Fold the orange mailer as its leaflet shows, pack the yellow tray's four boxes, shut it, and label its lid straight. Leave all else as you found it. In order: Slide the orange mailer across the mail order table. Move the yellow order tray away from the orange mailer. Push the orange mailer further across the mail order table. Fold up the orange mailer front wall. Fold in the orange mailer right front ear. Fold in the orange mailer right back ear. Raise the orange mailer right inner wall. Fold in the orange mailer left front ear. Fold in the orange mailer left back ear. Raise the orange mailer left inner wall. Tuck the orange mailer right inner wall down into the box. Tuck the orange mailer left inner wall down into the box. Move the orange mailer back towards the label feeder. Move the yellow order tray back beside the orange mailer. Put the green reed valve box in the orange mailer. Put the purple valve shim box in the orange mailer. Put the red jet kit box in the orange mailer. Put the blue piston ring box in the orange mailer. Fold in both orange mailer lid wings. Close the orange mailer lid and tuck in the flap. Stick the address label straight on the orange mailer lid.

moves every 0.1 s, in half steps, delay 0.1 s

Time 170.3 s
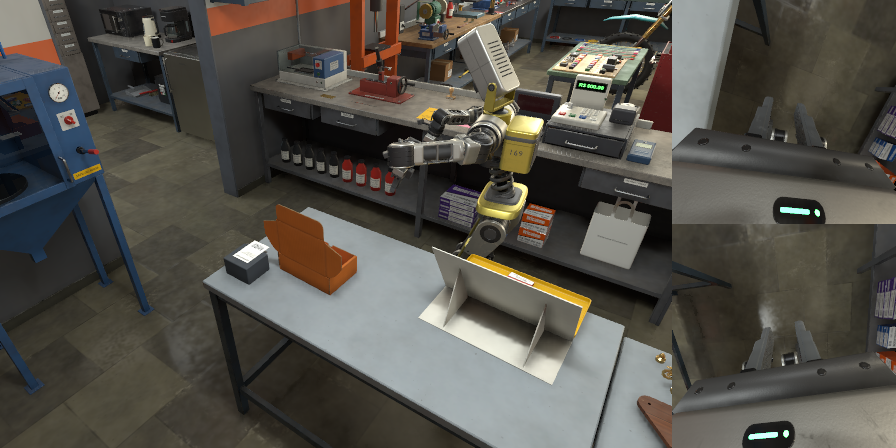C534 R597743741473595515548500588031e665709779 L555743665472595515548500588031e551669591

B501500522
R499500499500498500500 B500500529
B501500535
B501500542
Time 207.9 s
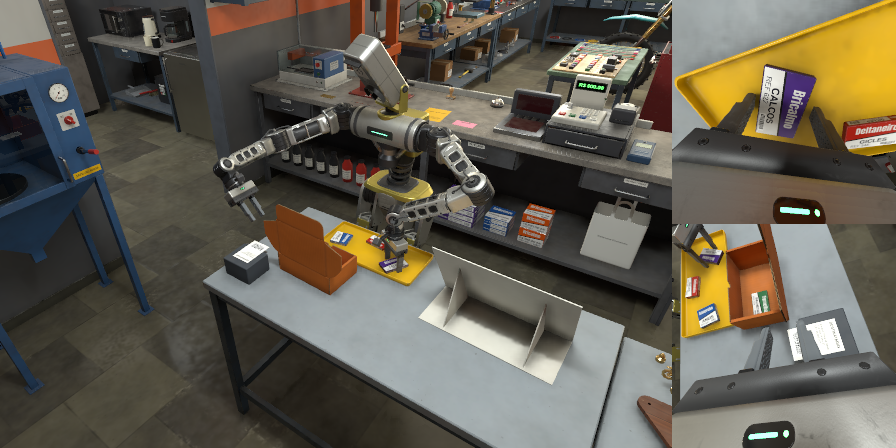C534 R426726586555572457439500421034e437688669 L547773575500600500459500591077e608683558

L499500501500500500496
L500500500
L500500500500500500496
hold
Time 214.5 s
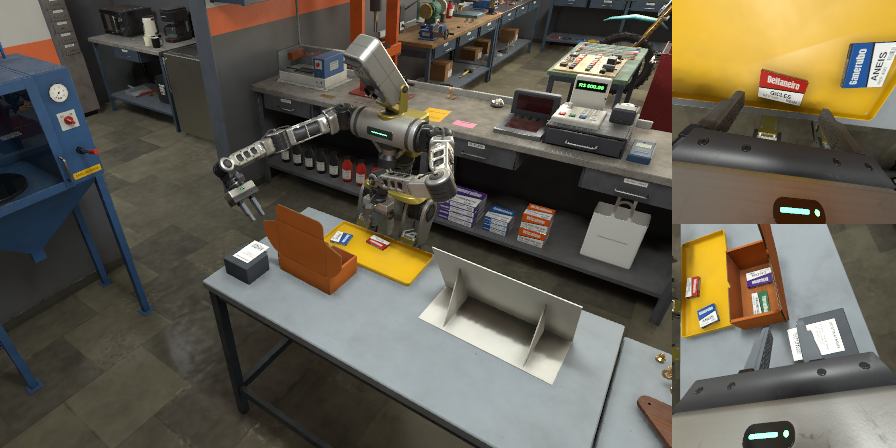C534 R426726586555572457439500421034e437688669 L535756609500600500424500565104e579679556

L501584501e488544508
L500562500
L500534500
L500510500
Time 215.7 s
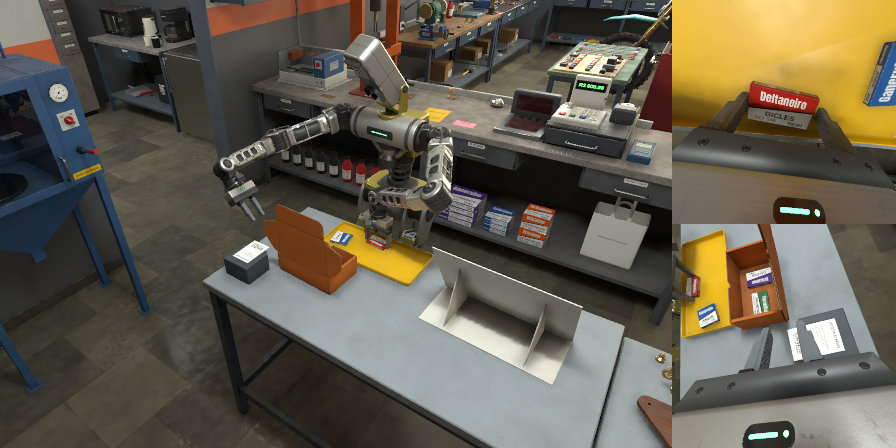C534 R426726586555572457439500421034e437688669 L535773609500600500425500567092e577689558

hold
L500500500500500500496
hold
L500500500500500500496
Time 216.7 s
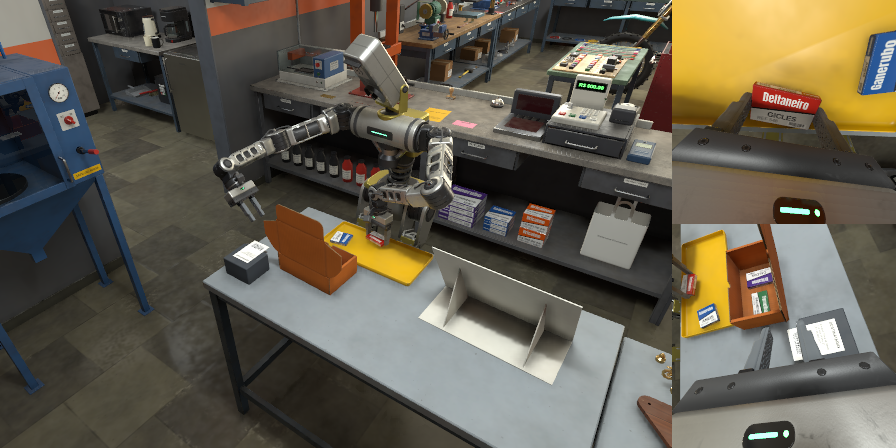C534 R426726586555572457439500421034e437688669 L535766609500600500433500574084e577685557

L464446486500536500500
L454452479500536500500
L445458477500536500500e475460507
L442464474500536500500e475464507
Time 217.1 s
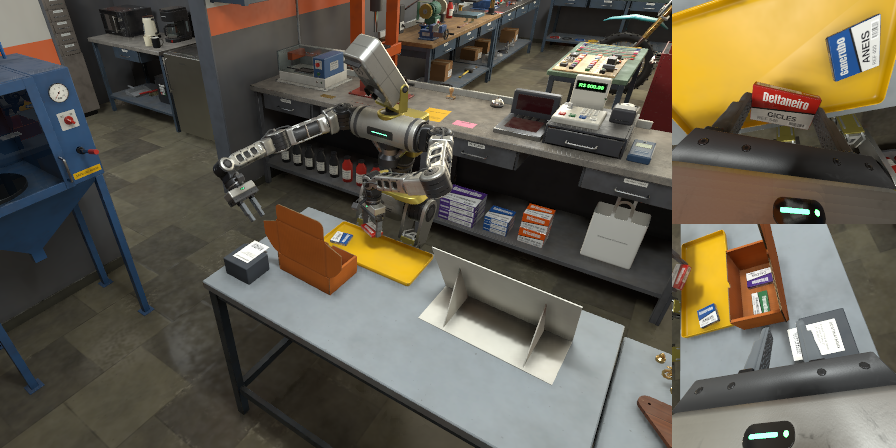C534 R426726586555572457439500421034e437688669 L529755607500600500452500588083e575675557

L438474473500536500500
L436482472500536500500
L435492470500536500500
L432498471499536501500
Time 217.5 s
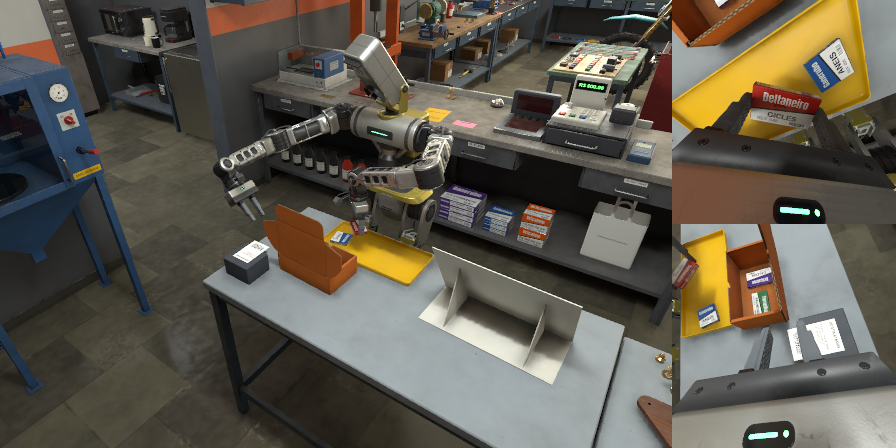C534 R426726586555572457439500421034e437688669 L516748601500600500478500598083e568670559

L431502469499536501500
L431504469500536500500
L431504469500536500500
L432502471499536501500
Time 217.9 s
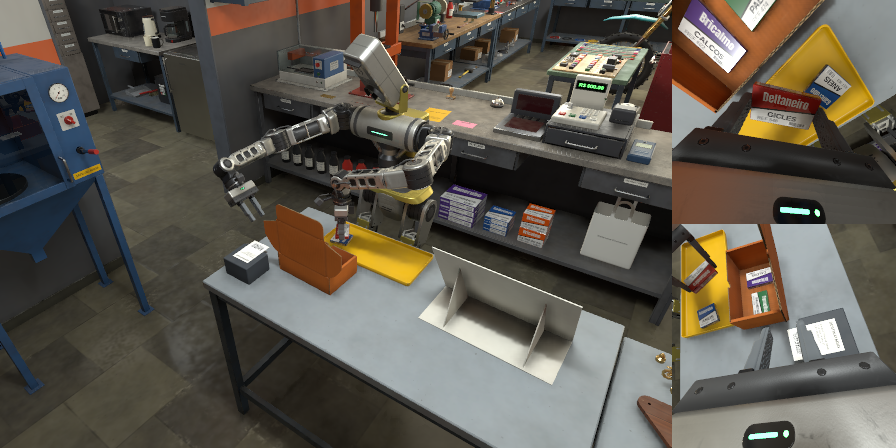C534 R426726586555572457439500421034e437688669 L499748594500600500509500600083e560671562

L432502471499536501500e457508523
L431502472501536501500e453508528
L431502469501536501500
L431502469499536501500
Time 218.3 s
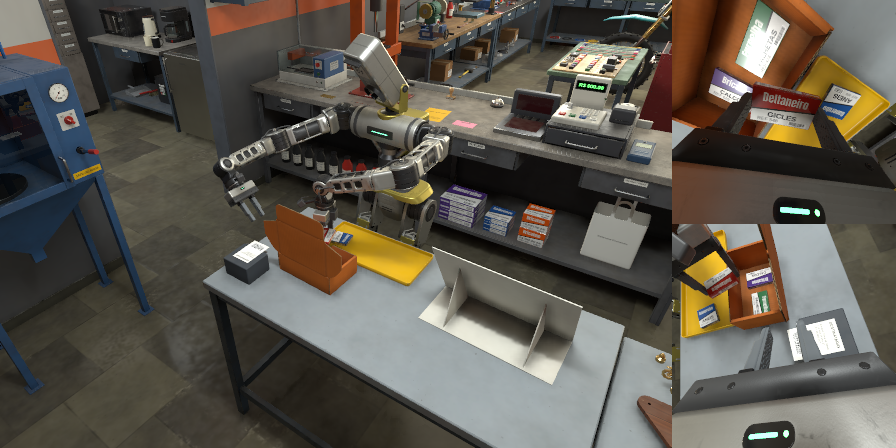C534 R426726586555572457439500421034e437688669 L484749587501600500535499594083e550674567

L431502469499536501500
L436502472499534501500
L461502481499520501500
hold
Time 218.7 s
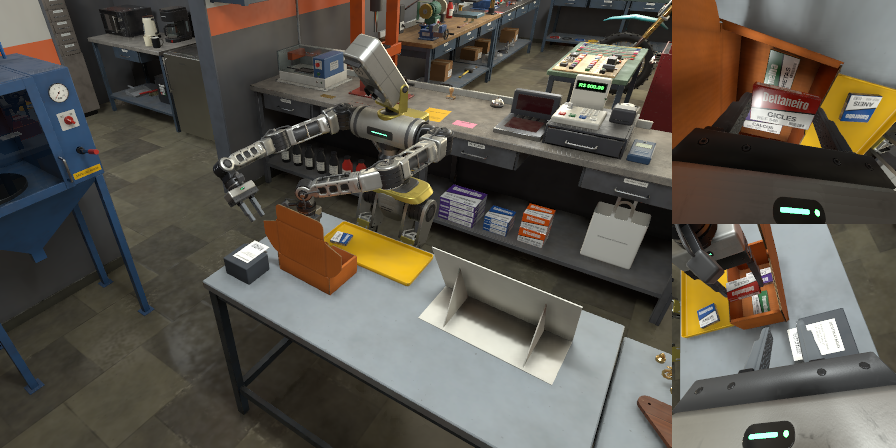C534 R426726586555572457439500421034e437688669 L469749581500600501559499581083e539678576

hold
hold
L500532500
L500564500
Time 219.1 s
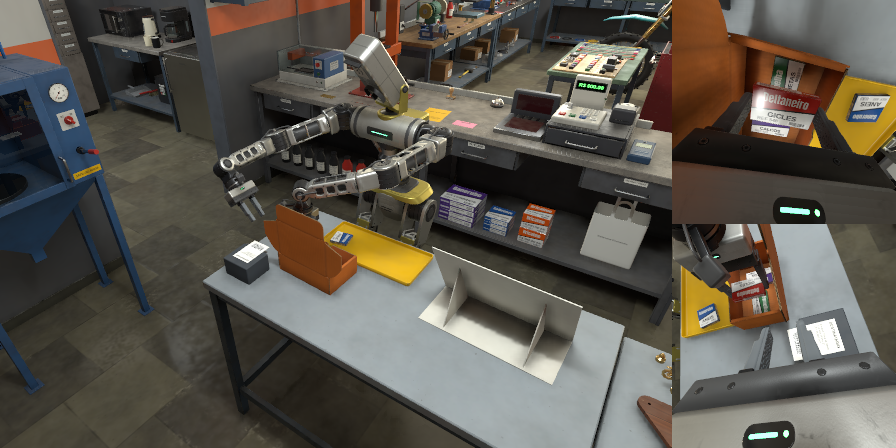C534 R426726586555572457439500421034e437688669 L467749580500600500561500579083e538679577

L501578501
L500572500e488536519
L500556500
L500538500500502500514
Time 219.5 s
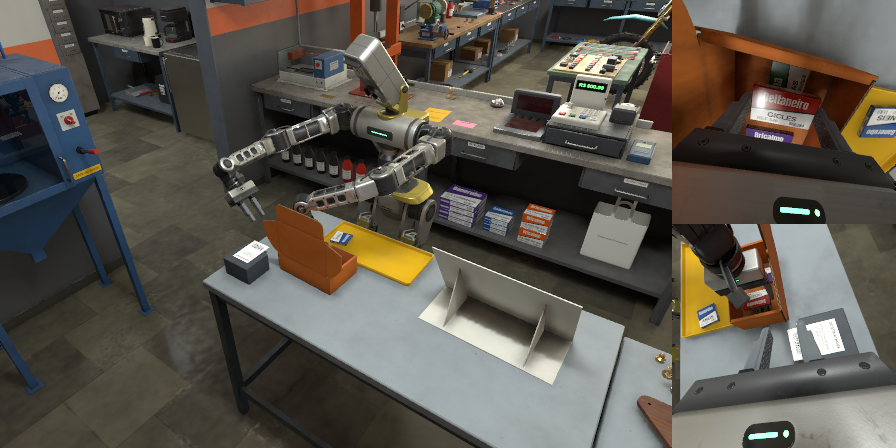C534 R426726586555572457439500421034e437688669 L467764580500600500561500579083e536688581

L501520499
hold
hold
L500492500500498500500
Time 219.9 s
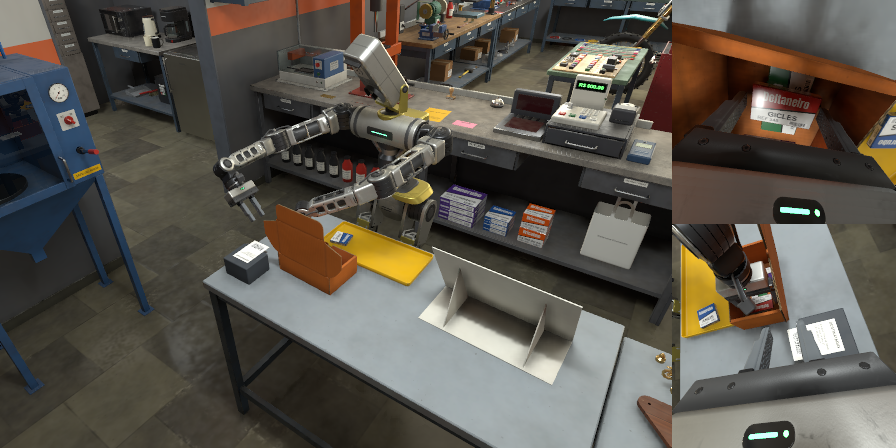C534 R426726586555572457439500421034e437688669 L467770580500600500562500579097e535691582

L500458500500496500500
L500422500500494500497
L500406500500492500500
L503410506500492500497e509440481
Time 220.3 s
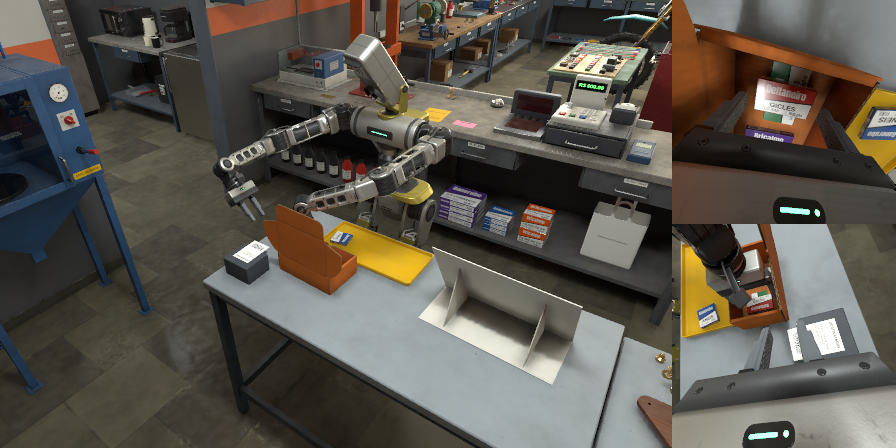C534 R426726586555572457439500421034e437688669 L467763580500600500560500580097e537686579

L521434525500490500500e517450475
Re500500500 L542464546500490500500e531466469
L552494561501492499500
L558512567501492499500
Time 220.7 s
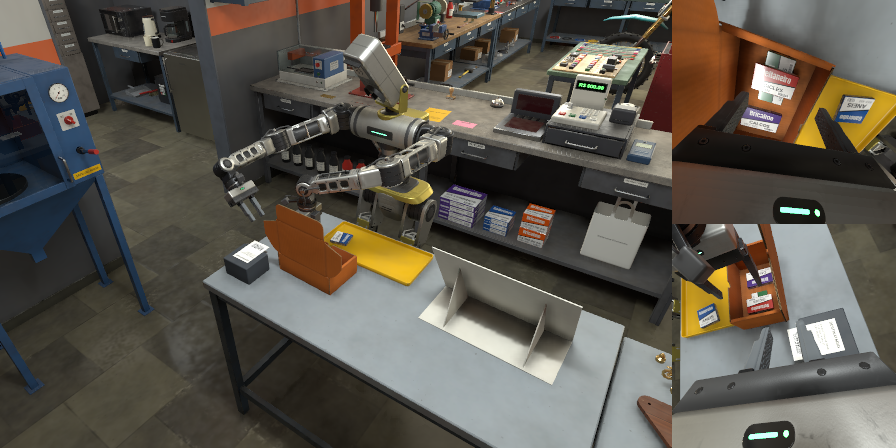C534 R426726586555572457439500421034e437688669 L472746585499600500554501584093e542675574

L560522571500492500497
L560522571500492500500e515498487
L560522571501492499500e511498491
L561520569501492499500e504496498
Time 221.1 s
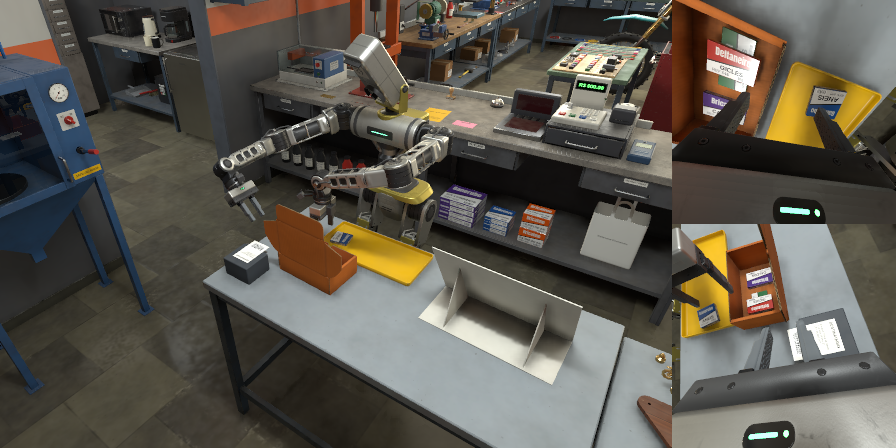C534 R426726586555572457439500421034e437688669 L485750600499600500548501588090e547674569

L560520571501492499500e501502499
L555518564500492500500
L536512541
hold
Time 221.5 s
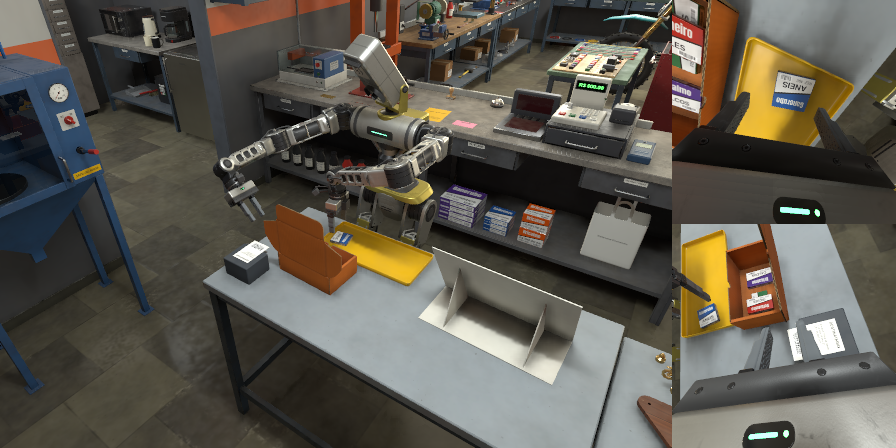C534 R426726586555572457439500421034e437688669 L498754615500600500543500590090e547674569

hold
hold
hold
hold
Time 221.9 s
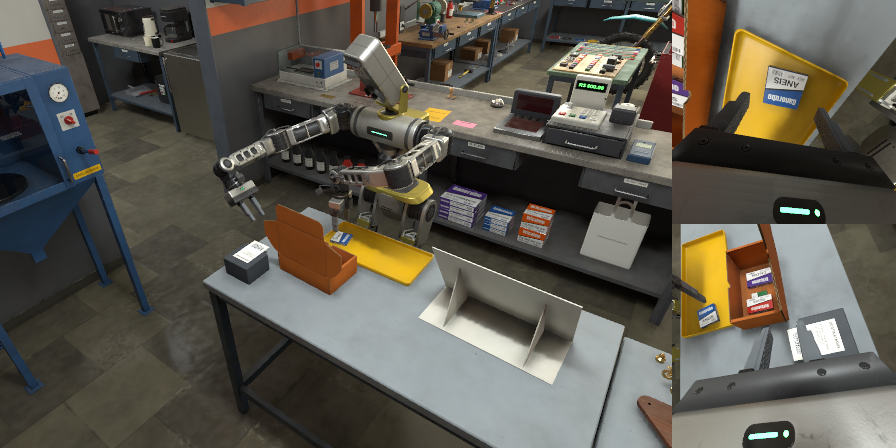C534 R426726586555572457439500421034e437688669 L499755617500600500542500591090e547675569

L500504500500484500497
L501508501500468500500
L501510501500462500500
L500510500500462500500
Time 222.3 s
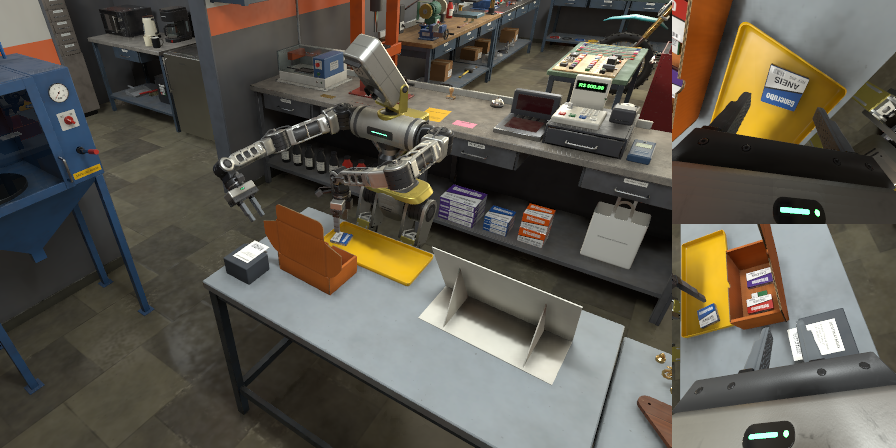C534 R426726586555572457439500421034e437688669 L499756617500600500528500596087e547676569

L500508500500464500500
L500508500500464500500
L500508500500462500500e500504500
L503510500500462500500e500502500
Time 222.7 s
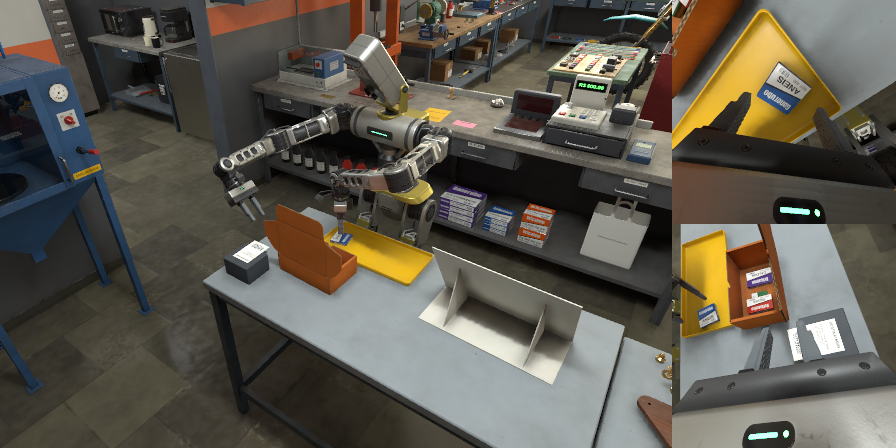C534 R426726586555572457439500421034e437688669 L499757617500600500503500600087e547678569

L501508501500464500500
L501508501500464500497
L500508500500464500497
L500508500500464500500
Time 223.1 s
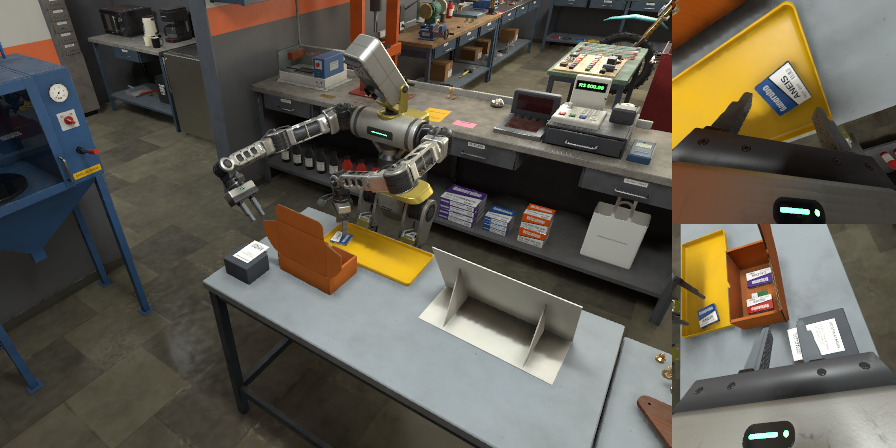C534 R426726586555572457439500421034e437688669 L500760617500600500471500596084e547679569

L500508500500464500500
L501510499500462500500
L501510499500462500500
L501508501500464500500e499504501
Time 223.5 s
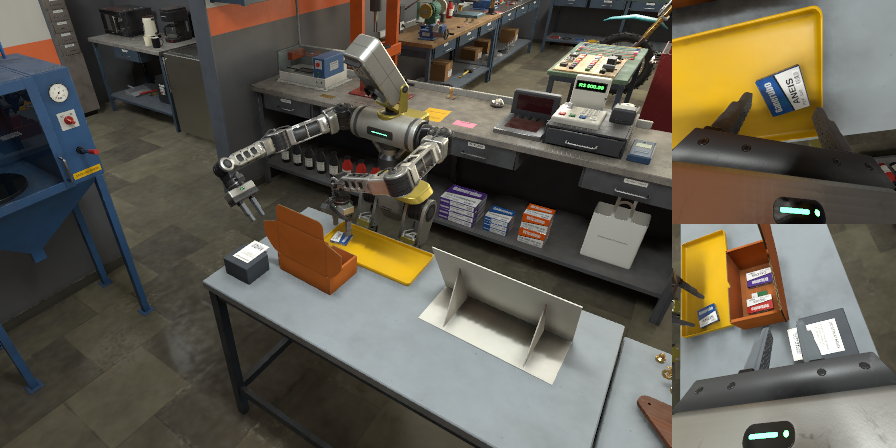C534 R426726586555572457439500421034e437688669 L500762617500600500445500584084e548682569

L501508501500464500500
L501508501500464500500
L501508501500464500500
L500508500500464500497
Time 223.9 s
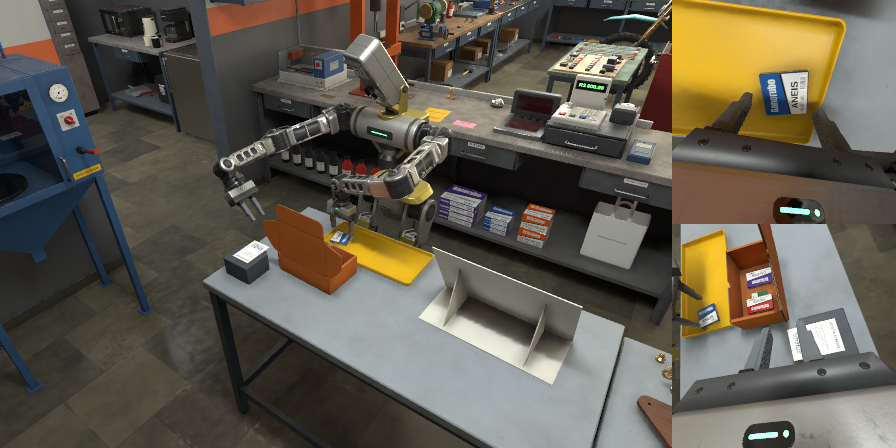C534 R426726586555572457439500421034e437688669 L500763618500600500426500568084e548684569

L500510500500464500500
L500516500500466500500
L500534500500478500500
L500548500e495522509
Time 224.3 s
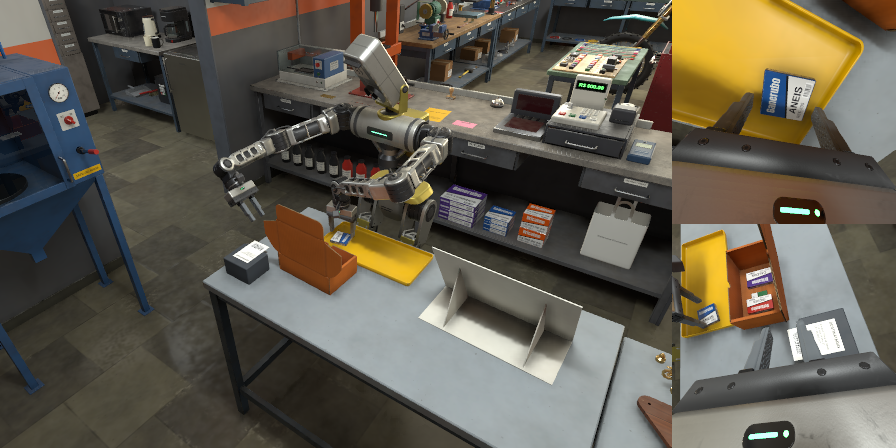C534 R426726586555572457439500421034e437688669 L500767618500600500410500543081e549687569

L501536501
hold
hold
L500500500500500500496
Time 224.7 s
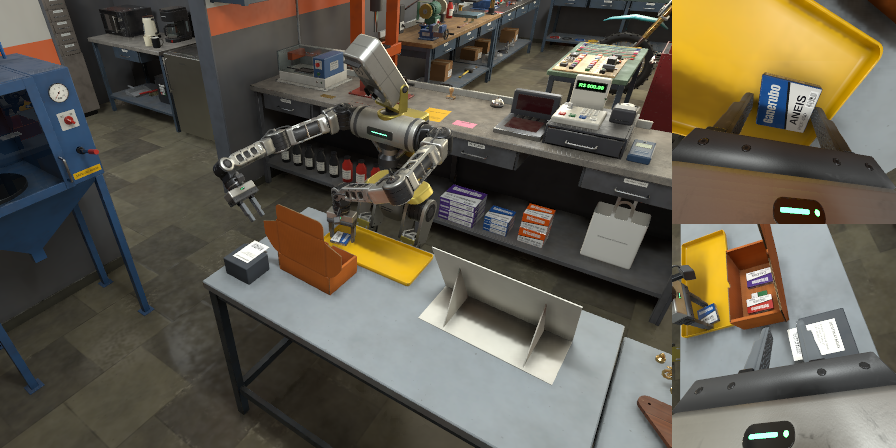C534 R426726586555572457439500421034e437688669 L500773618500600500409500542081e548690571

L500500500
hold
L500500500500502500496
hold
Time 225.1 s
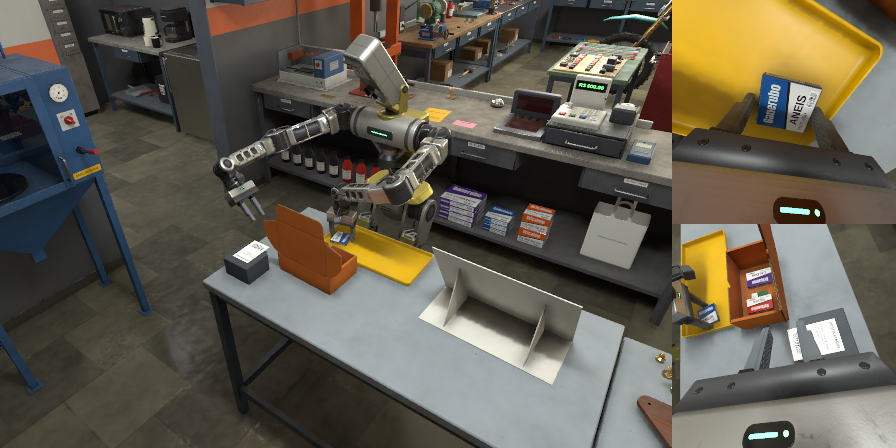C534 R426726586555572457439500421034e437688669 L500773618500600500409500542073e548690571

L500500500500500500496
hold
L500500500500500500496
hold
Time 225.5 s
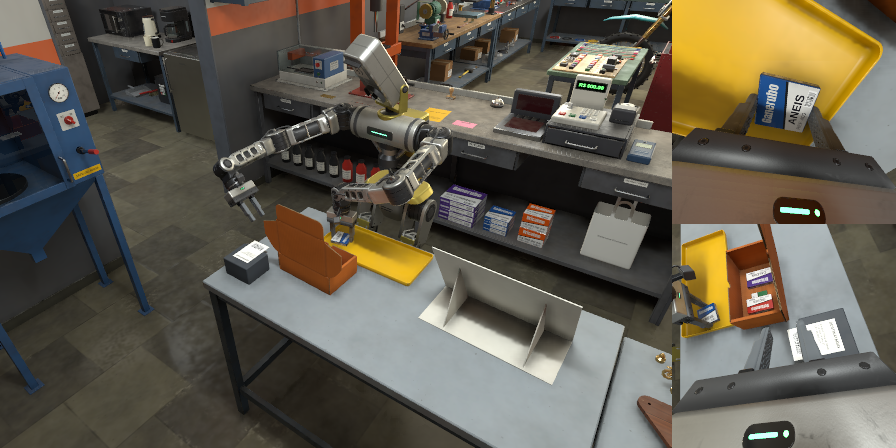C534 R426726586555572457439500421034e437688669 L500773618500600500410500543070e548690571

L500500500500500500496
L500494500
L501464499500502500505
L498432493500506500500
L493418478500508500500
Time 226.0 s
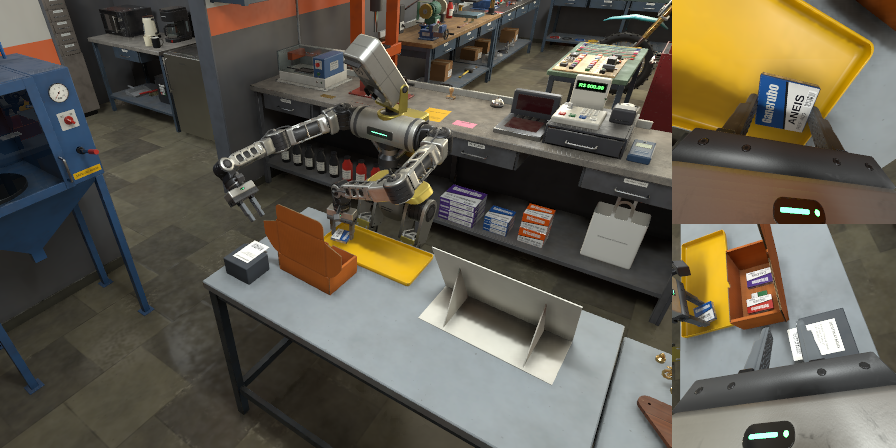C534 R426726586555572457439500421034e437688669 L500767617500600500410500544069e548688570

L490420461500508500500
L486432441500508500500
L481446426500508500500e527464482
L479466416500508500500e523476486
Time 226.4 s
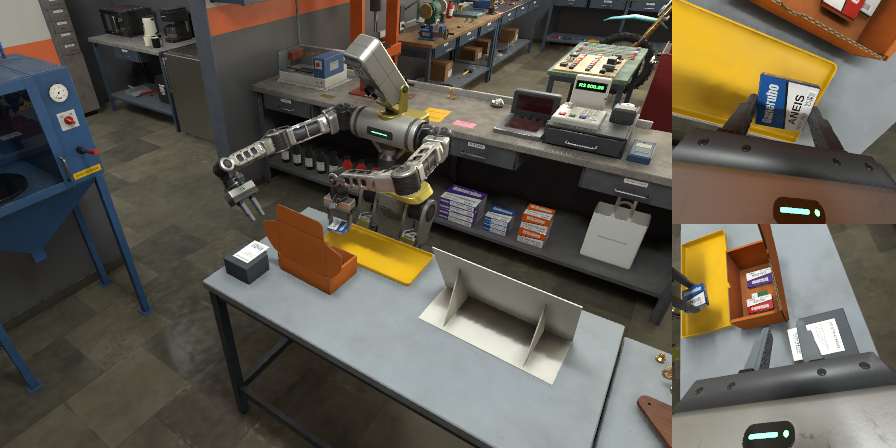C534 R426726586555572457439500421034e437688669 L498751607500600500413500550069e553679566

L478484412500508500500e522486488
L476498408500508500500
L476504408500508500500
L476506408500508500500
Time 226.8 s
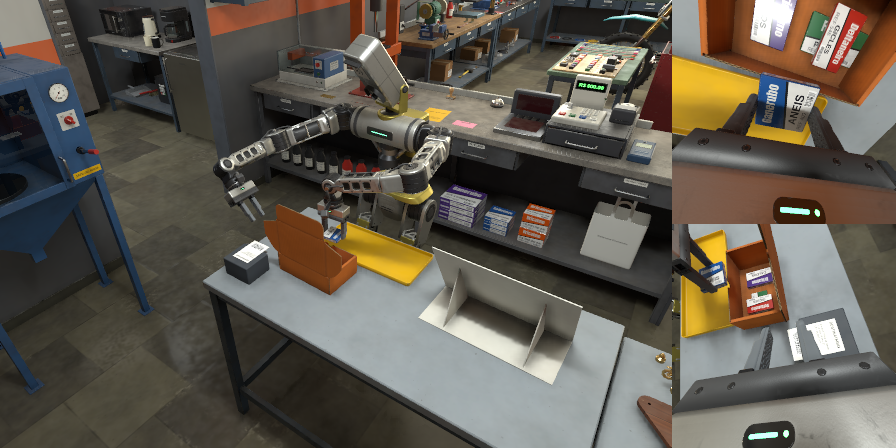C534 R426726586555572457439500421034e437688669 L493748590500600501416500554069e558675563

L477504406497508500500
L477504406497508500500
L478504415499508501500
L486504450
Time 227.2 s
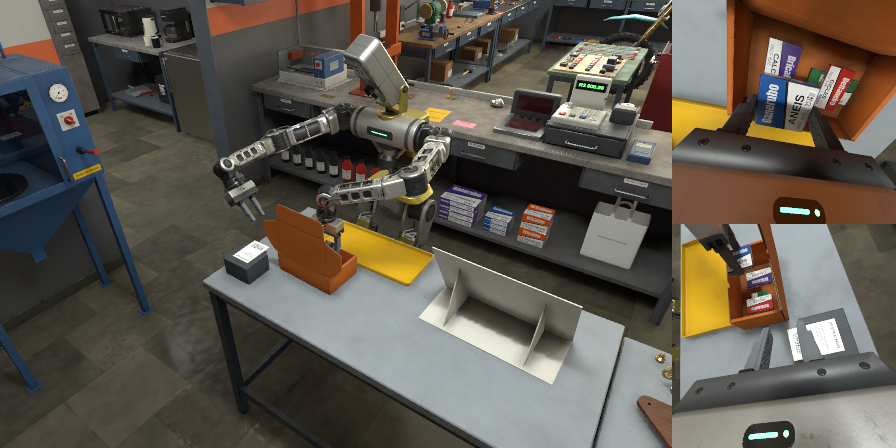C534 R426726586555572457439500421034e437688669 L488749569500600500419500559069e558678563

L495500485500502500500
Le496492502
hold
hold
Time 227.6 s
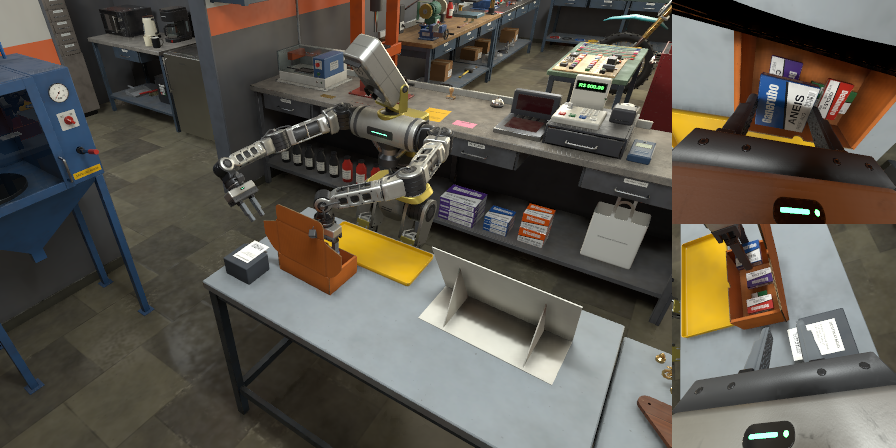C534 R426726586555572457439500421034e437688669 L486749563500600500421500561069e557678563

L500534500
L499566499
L497578500
L499572501
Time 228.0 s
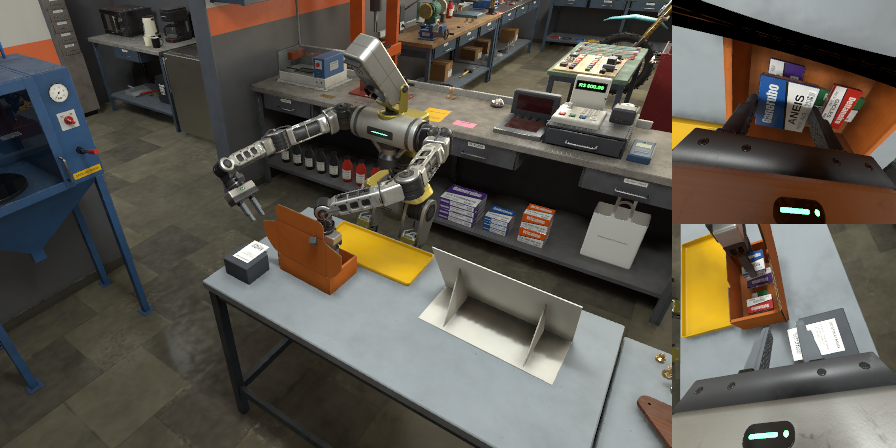C534 R426726586555572457439500421034e437688669 L486758562500600501421500561069e556682564

L500556500
L500538500499500501512
L500518500
hold
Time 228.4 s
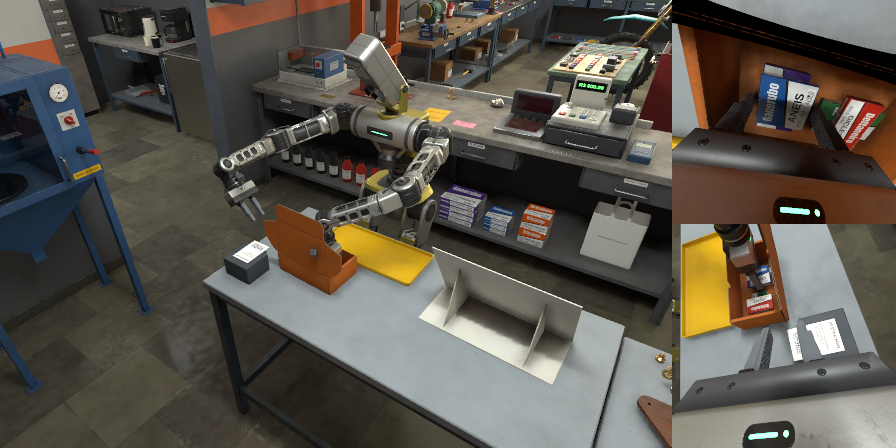C534 R426726586555572457439500421034e437688669 L486770563500600500421500561081e554689567

hold
L500494500
L500466500e504474493
L500436500e506458487
L500422500e509456487
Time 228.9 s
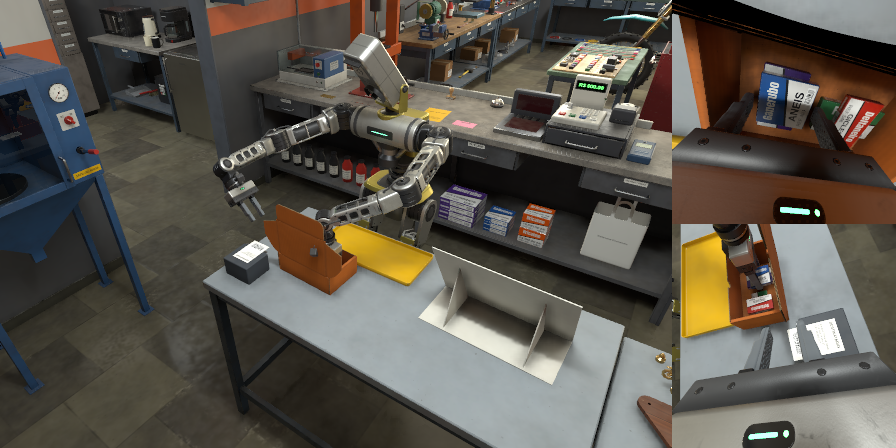C534 R426726586555572457439500421034e437688669 L486767562500600500421500561081e554688566

L503420500e511458488
L513418501500502500500e522454485
L521420503500508503496e534456480
L523440499499518510500
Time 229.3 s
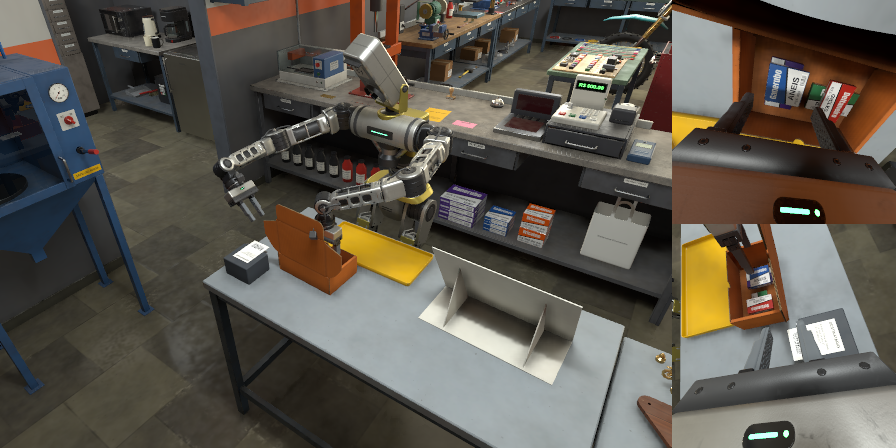C534 R426726586555572457439500421034e437688669 L487749563499600500421500561081e558677563

L521464495498526514496
L522478490498530517500
L525480488498532517496
L529482486498532517500
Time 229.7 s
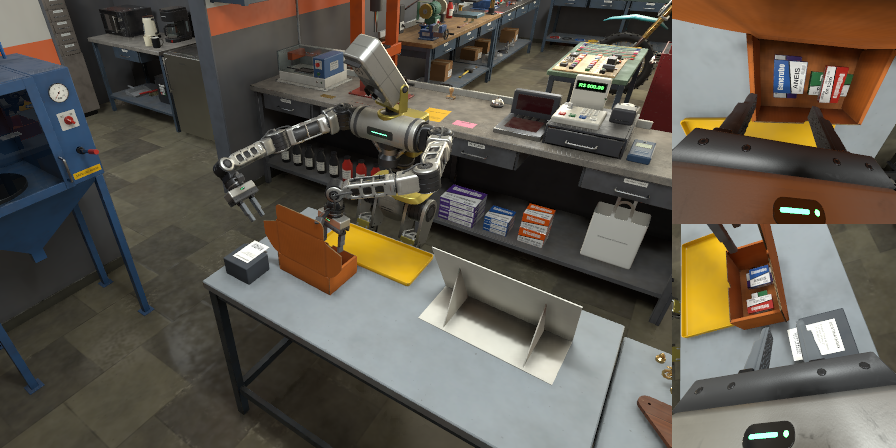C534 R426726586555572457439500421034e437688669 L492739562489599499434494575073e569673558

L529482486498530517496
L529482486498530517500
L526482486498532517496
L526482486499532518500
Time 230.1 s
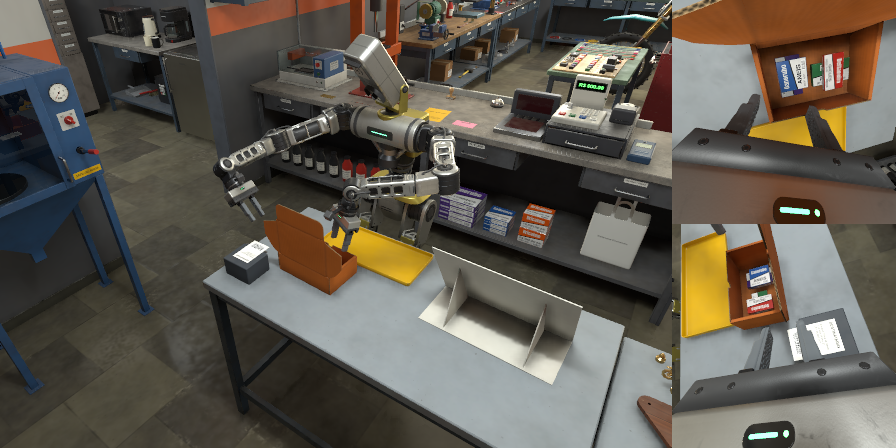C534 R426726586555572457439500421034e437688669 L499735558476597501455488588065e584673556

L528482485501530517496e554500500
L528482485498530517500
L526482483498532517496
L523484481498532517500
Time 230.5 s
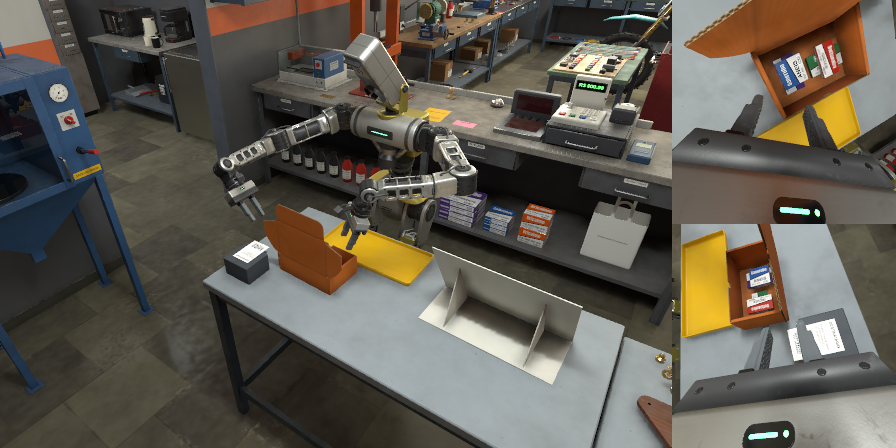C534 R426726586555572457439500421034e437688669 L505731555464593507479484596057e596674555

L520486478498530517496
L516488477498530517500
L513490474497532519496
L509492470497532519500
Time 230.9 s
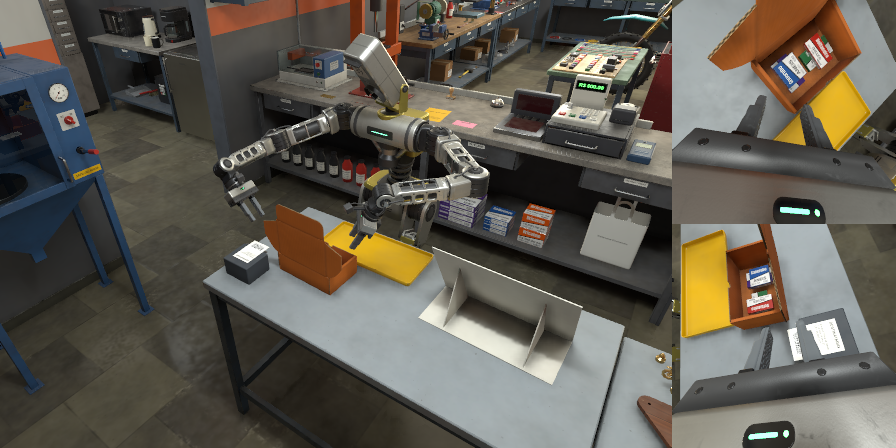C534 R426726586555572457439500421034e437688669 L509727551455588516504485599049e605676557

L506492470498532517496
L503494467498532517500
L501496466498532517496
L500496465497532519500
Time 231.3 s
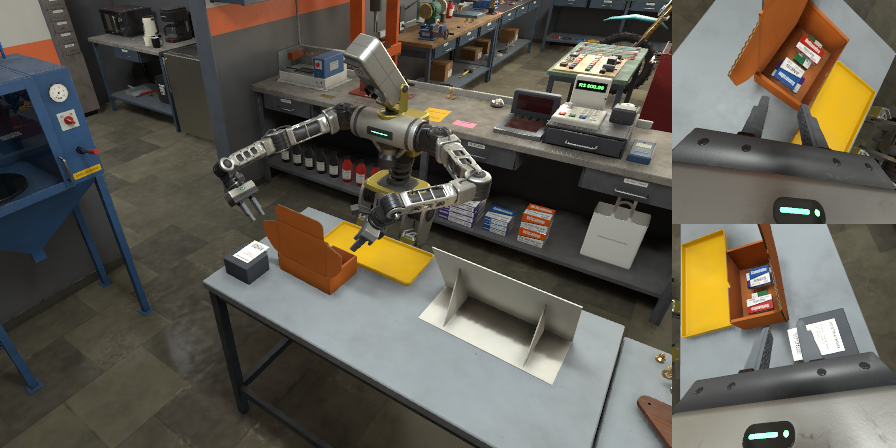C534 R426726586555572457439500421034e437688669 L511726545449582525527488596041e606680557

L498496463497532519497
L495498463498532517500
L491498462496530516500
L481504456498520511500e438500497
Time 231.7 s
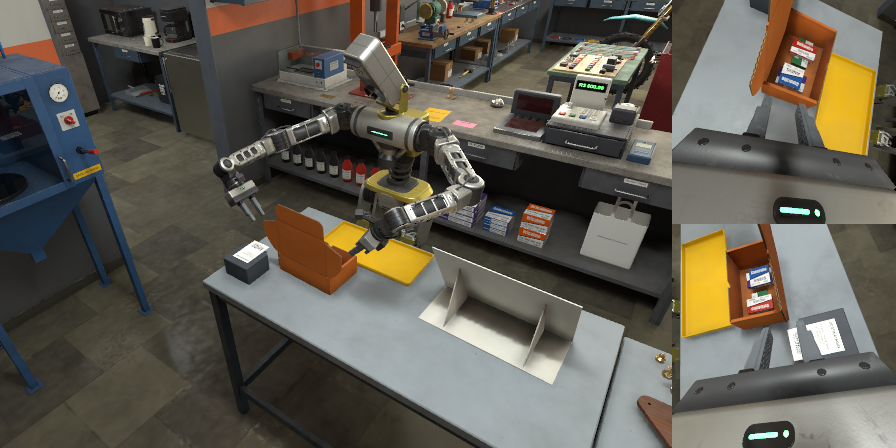C534 R426726586555572457439500421034e437688669 L510725536445575538553496585034e599683556

L471508446
L474506452499502501500
L486504474499502501500
hold
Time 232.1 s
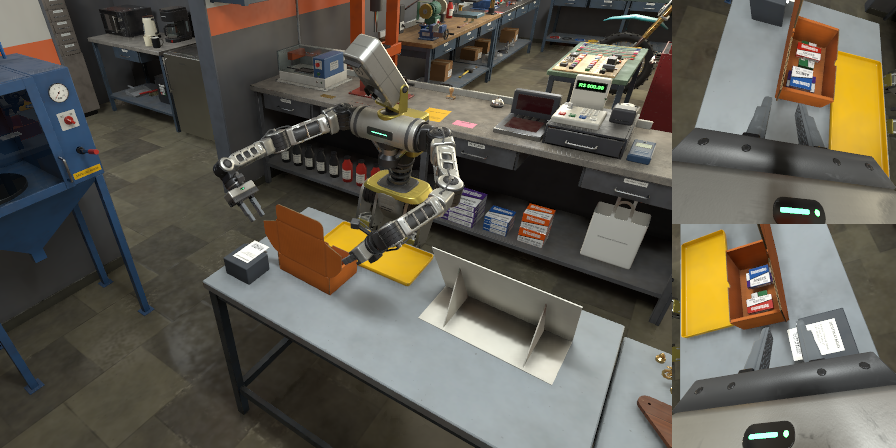C534 R426726586555572457439500421034e437688669 L505726526445572543561499579034e583683556

hold
hold
R518522486 L487522515497496500500
R537542474499498501496 L473544530497496500496
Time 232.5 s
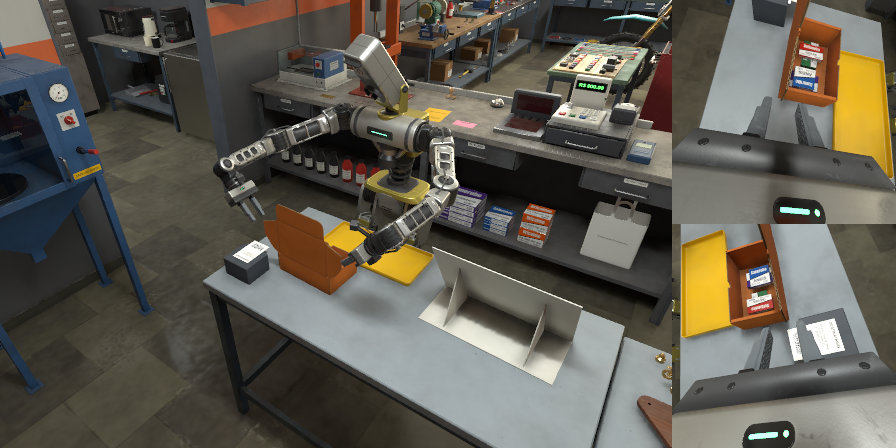C534 R426726586555572457439500421034e437688669 L505726525445572543562500579034e581683556

R544552467 L466552531
R538548470 L466546528
R522530482 L478528518
hold
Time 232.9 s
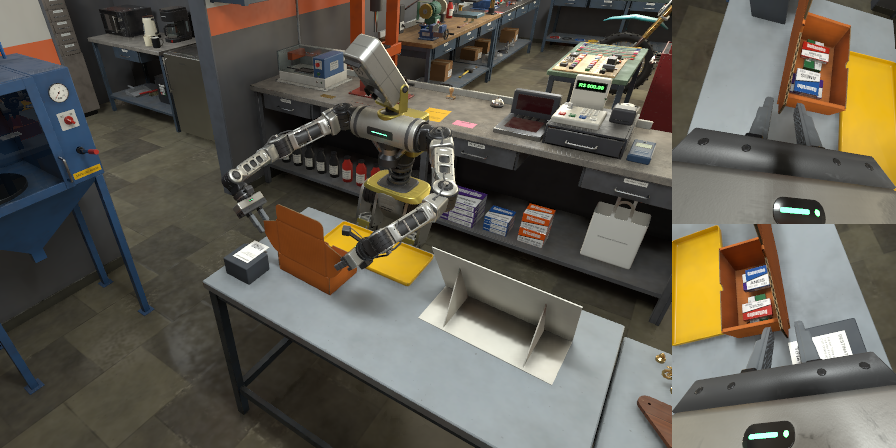C534 R434736580555572457439499420030e440693666 L498736531444572541560501580030e581689557

R500500500 L500500500
R499500501500500500485 L500500500500500500485
hold
hold
